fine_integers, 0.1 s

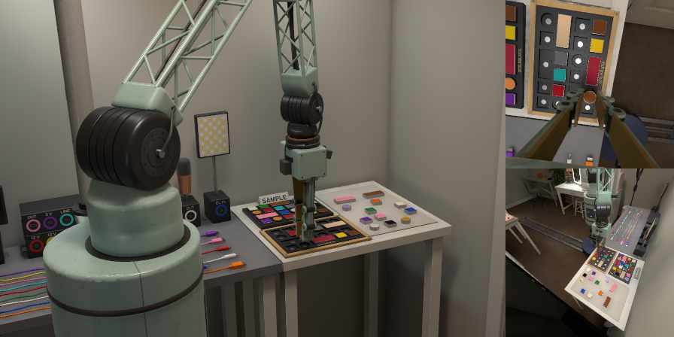R 541 343 54, 0 0 -100, -1 -100 0, 26. Base. Camera -182 -1168 795, 34 88 -32, 93 -37 -4
54107,34332,5441,31413,-184,-2,2617,0,0,0

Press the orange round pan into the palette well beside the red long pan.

54107,34332,4842,31419,-193,11,1790,2,-9,0
